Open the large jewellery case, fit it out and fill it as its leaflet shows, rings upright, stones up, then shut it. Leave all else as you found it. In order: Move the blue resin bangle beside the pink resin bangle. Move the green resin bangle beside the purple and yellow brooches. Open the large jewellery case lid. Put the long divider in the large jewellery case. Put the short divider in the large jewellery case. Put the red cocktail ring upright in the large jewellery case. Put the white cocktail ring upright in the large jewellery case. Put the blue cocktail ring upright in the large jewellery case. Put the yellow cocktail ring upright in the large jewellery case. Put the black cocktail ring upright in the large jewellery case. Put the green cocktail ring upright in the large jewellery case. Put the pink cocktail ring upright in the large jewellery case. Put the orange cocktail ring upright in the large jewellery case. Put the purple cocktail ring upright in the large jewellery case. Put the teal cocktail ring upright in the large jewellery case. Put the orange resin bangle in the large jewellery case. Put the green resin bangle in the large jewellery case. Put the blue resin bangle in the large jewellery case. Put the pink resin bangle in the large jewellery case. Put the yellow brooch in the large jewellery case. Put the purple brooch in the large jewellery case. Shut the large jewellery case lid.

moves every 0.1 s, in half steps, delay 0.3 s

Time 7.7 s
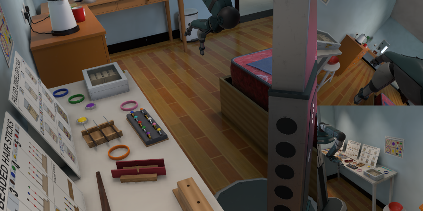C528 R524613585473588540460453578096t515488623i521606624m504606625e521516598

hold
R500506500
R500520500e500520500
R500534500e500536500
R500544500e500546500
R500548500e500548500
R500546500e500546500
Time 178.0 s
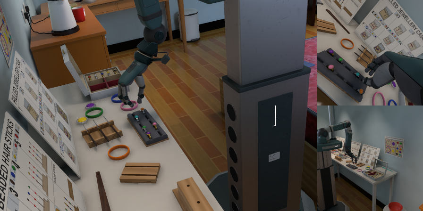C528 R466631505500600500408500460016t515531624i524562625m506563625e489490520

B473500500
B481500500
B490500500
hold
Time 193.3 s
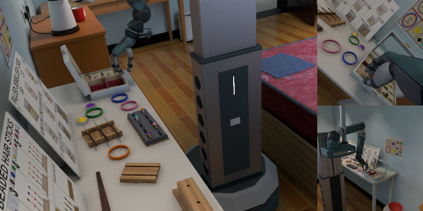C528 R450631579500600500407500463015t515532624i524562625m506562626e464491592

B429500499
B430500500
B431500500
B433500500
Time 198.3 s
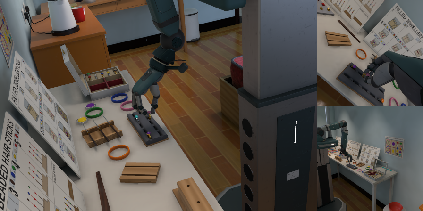C528 R476631488500600500407500464007t515535624i523558625m506558625e495491499

R434496496500504500500
R454496499
R476498499
hold
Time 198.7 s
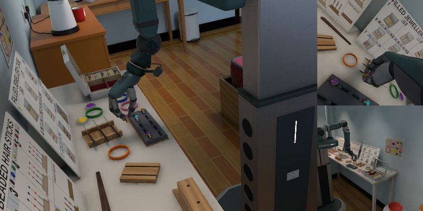C528 R457631486500600500405500468007t515536625i525558625m506558625e494490503

hold
hold
B502500500
B507500500
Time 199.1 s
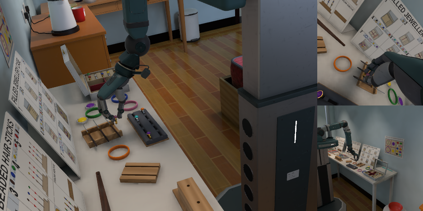C528 R451630486500600500405500469007t515536625i525558625m507558625e494491504

B515500500
B523500500
B531500501
B539500501
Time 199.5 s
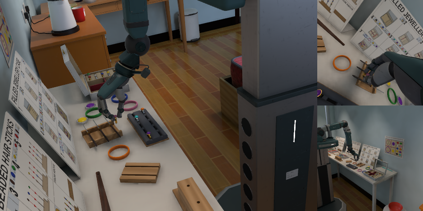C528 R451630487500600500405500469007t515536625i525558625m507558625e493491505

B546500501
B551500501
B556500501
B561500501
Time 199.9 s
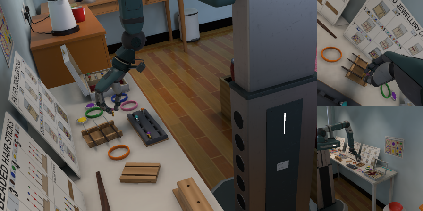C528 R446630501500600500405500469007t515536625i525558625m507558625e489491517

B565500501
B568500501
B570500501
B571500501
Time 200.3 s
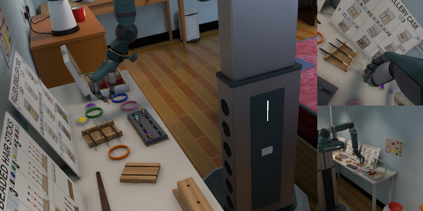C528 R438630525500600500405500468007t515536625i525558625m507558625e482491539

B571500501
B570500501
B568500501
B566500501
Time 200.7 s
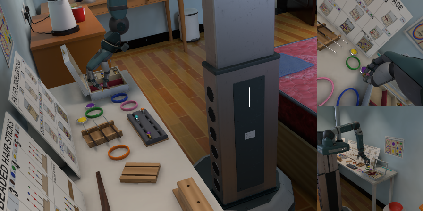C528 R428630553500600500405500468007t515536625i525558625m507558625e472491568

B563500501
B558500501
B553500501
B547500501
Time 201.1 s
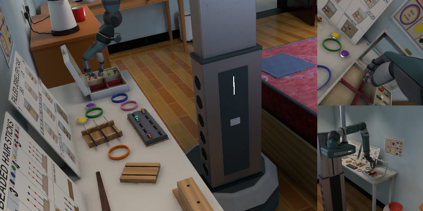C528 R419630581500600500405500468007t515536625i525558625m507558625e462491596

B541500501
B534500500
B526500500
B519500500
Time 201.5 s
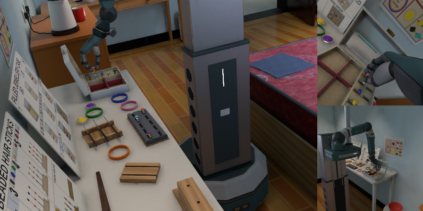C528 R412630602500600500405500468007t515536625i525558625m507558625e455491618

B511500500
hold
hold
hold
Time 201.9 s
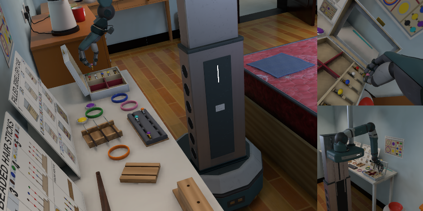C528 R408630612500600500405500467007t515536625i525558625m507558625e451491629

R501498502500500500500
hold
R500500500
hold
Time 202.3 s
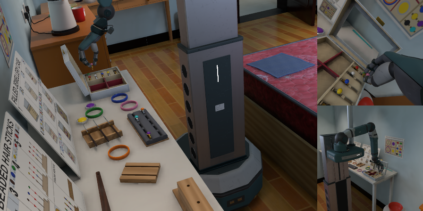C528 R408630612500600500405500467007t515536625i525558625m507558625e451491630

hold
hold
R503516503t501504499i499498500
R504532505m500498500
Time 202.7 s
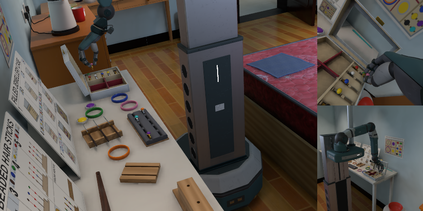C528 R408630612500600500405500468007t515536625i525558625m507558625e451491630

R503536503t501505498i499497499
R501530502m500497499
R503524501i499498499m500498499
R501516502
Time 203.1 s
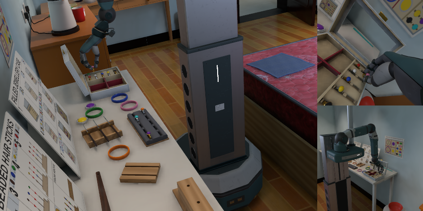C528 R409635612500600500405500468007t515537624i524558626m507558625e450494630

R503514501
R500512500t500504499
R500508500
hold
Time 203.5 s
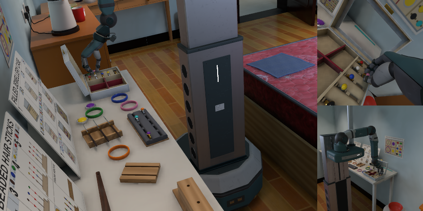C528 R409639613500600500405500468006t515537624i524558625m507558625e449499630

hold
hold
Rt500502500i500499500m500499500
Rt500500499i500499500m500499500
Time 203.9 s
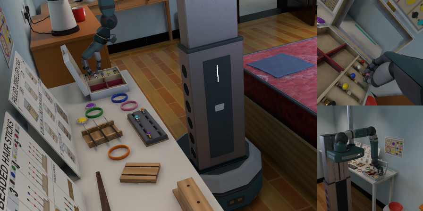C528 R409641613500600500405500468006t515537624i524558625m507558625e449501630

Rt500498500i500502500m500502500
Rt500497500i500503500m500503500
hold
hold
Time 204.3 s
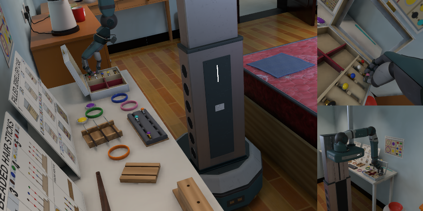C528 R409641613500600500405500468008t515536624i524558626m507558626e449501630

Rm500502500
Rm500502500
Rm500502500
hold
R500496500m500502500
R500488500
R502474499
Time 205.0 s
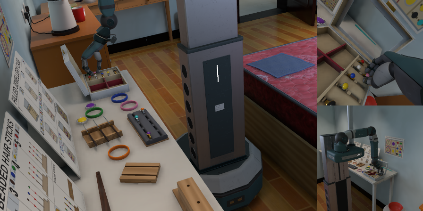C528 R409641613500600500405500468013t515533624i524561626m507561625e449501630

R502460499t500499500m500499500
R500456500
R500460500
R500472500
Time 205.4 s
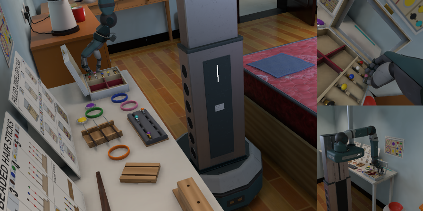C528 R409638613500600500405500468014t515533624i524561626m507563625e449498630

hold
hold
hold
hold
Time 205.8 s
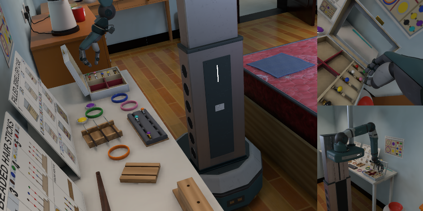C528 R409630613500600500405500468014t515532624i524561626m507562625e451490631

R519500503t500499500i500501500m500501500
R541502505500498500500
R562504505500496500500
R578504506500496500500
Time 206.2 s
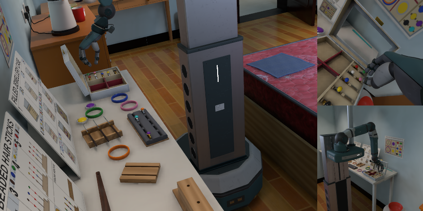C528 R409630613500600500405500468014t515532624i524561626m507562625e451490631

R582506506500496500500
R576506506500494500500
R560504504
R539502502499498498500
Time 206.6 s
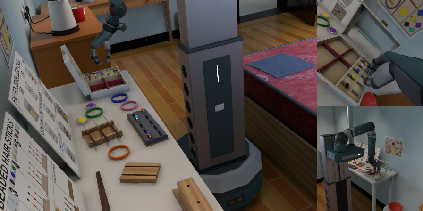C528 R424630614500600500406500465016t515531624i524562626m507563625e452490629

R520502501
R506500500500498500500
hold
hold
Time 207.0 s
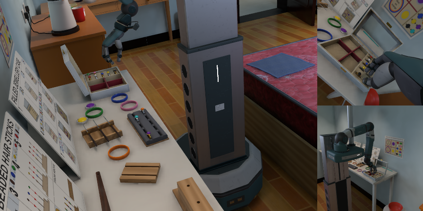C528 R435631615500600500407500463016t515531624i524562626m507563625e452491626

hold
B495500500
B487500500
B477500500
B468500500
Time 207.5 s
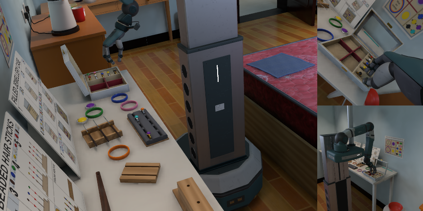C528 R435631615500600500407500462016t515531624i524562626m507563625e452491626

B459500500
B452500500
B446500500
B441500500
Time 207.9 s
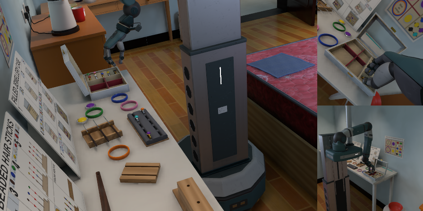C528 R438631606500600500407500462016t515531624i524562626m507563625e455491617

B436500500
B433500500
B431500500
B431500500
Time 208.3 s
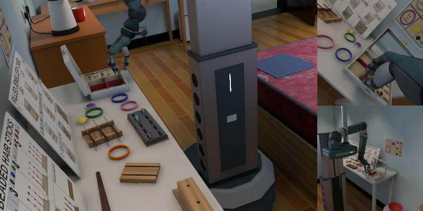C528 R445631585500600500407500462016t515531624i524562626m507563625e463491596

B432500500
B434500500
B438500500
B443500501
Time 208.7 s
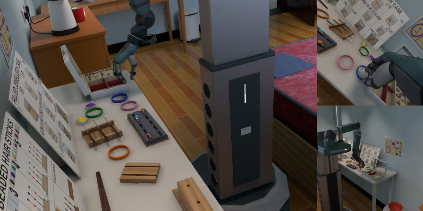C528 R455631556500600500407500462016t515531624i524562626m507563625e473491568

B449500501
B456500500
B464500500
B472500500
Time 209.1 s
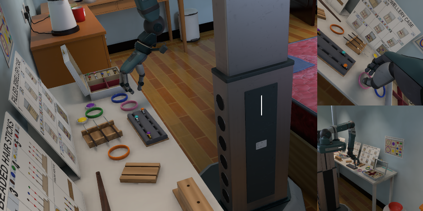C528 R464631530500600500407500462016t515531624i524562626m507563625e481491542

B482500500
B492500500
hold
hold
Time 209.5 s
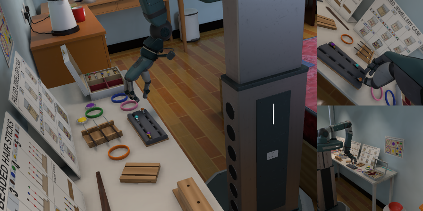C528 R470631515500600500408500462016t515531624i524562626m507563625e487491526

hold
hold
R498516507500502500500
R496534517500504500500
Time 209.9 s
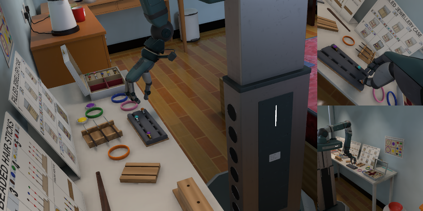C528 R470631513500600500407500462016t515531624i524562626m507563625e488491524

R496542517500504500500
R496542512500504500500
R498534507
R501524502
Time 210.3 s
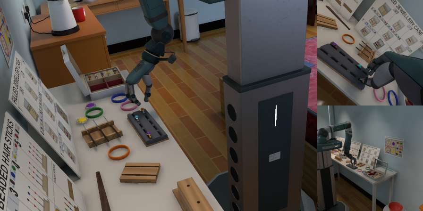C528 R470635515500600500407500463016t515531624i524562626m507563625e486494525

R500512500
hold
hold
Rt500505500i500495500m500495500
